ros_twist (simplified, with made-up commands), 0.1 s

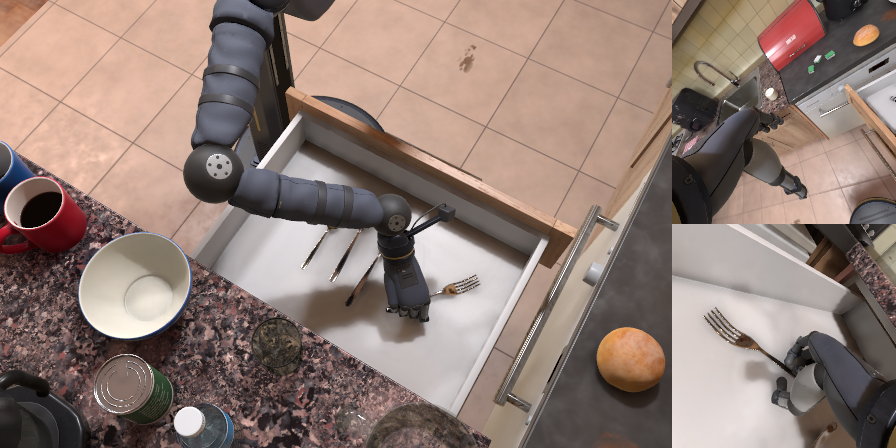R 499 -503 856, 0 0 -100, 68 -74 0, 10, tips 18 29 107, 18 65 107, 6 43 74, -10 40 66, -22 39 60. L 438 -53 1332, 0 0 -100, -100 0 0, 96, tips 15 12 123, 21 -106 124, 4 -106 125, -13 -107 122, -28 -104 102. Camera 563 -901 2063, -20 37 -91, 91 42 -3

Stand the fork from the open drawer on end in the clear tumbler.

right_twist: {linear: {x: 0.000, y: 0.000, z: 0.000}, angular: {x: 0.00, y: 0.00, z: 0.00}}
right_gripper: {position: 0.010}
right_thumb: {thumb_x: 0.000, thumb_y: 0.000, thumb_z: 0.000}
right_index: {index_x: 0.000, index_y: 0.000, index_z: 0.000}
right_middle: {middle_x: 0.000, middle_y: 0.000, middle_z: 0.000}
right_ring: {ring_x: 0.000, ring_y: 0.000, ring_z: 0.000}
right_little: {little_x: 0.000, little_y: 0.000, little_z: 0.000}
left_twist: {linear: {x: 0.000, y: 0.000, z: 0.000}, angular: {x: 0.00, y: 0.00, z: 0.00}}
left_gripper: {position: 0.096}
left_thumb: {thumb_x: 0.000, thumb_y: 0.000, thumb_z: 0.000}
left_index: {index_x: 0.000, index_y: 0.000, index_z: 0.000}
left_middle: {middle_x: 0.000, middle_y: 0.000, middle_z: 0.000}
left_ring: {ring_x: 0.000, ring_y: 0.000, ring_z: 0.000}
left_little: {little_x: 0.000, little_y: 0.000, little_z: 0.000}
